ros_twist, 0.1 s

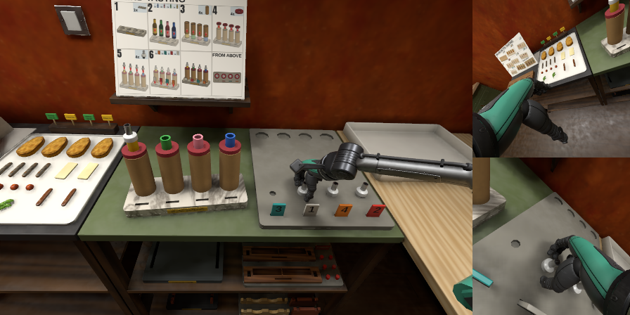R 498 -415 36, 0 1 -100, 97 -26 0, 49, tips 16 15 124, 24 78 125, 6 78 125, -10 40 66, -21 39 59. L 431 369 242, 0 0 -100, -100 0 0, 96, tips 15 12 123, 21 -106 124, 4 -106 125, -13 -107 122, -28 -104 102. Base. Head -22 33. Camera 125 -33 537, 72 -31 -62, -37 -93 4

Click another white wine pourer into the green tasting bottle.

right_twist: {linear: {x: 0.001, y: 0.001, z: 0.011}, angular: {x: 0.00, y: 0.00, z: 0.00}}
right_gripper: {position: 0.037}
right_thumb: {thumb_x: -0.005, thumb_y: 0.055, thumb_z: 0.000}
right_index: {index_x: 0.000, index_y: -0.055, index_z: 0.000}
right_middle: {middle_x: 0.000, middle_y: -0.055, middle_z: 0.000}
right_ring: {ring_x: 0.000, ring_y: 0.000, ring_z: 0.000}
right_little: {little_x: 0.000, little_y: 0.000, little_z: 0.000}
left_twist: {linear: {x: 0.000, y: 0.000, z: 0.000}, angular: {x: 0.00, y: 0.00, z: 0.00}}
left_gripper: {position: 0.096}
left_thumb: {thumb_x: 0.000, thumb_y: 0.000, thumb_z: 0.000}
left_index: {index_x: 0.000, index_y: 0.000, index_z: 0.000}
left_middle: {middle_x: 0.000, middle_y: 0.000, middle_z: 0.000}
left_ring: {ring_x: 0.000, ring_y: 0.000, ring_z: 0.000}
left_little: {little_x: 0.000, little_y: 0.000, little_z: 0.000}
cmd_vel: {linear: {x: 0.000, y: 0.000}, angular: {z: 0.00}}
head: {pan: 0.00, tilt: 0.00}
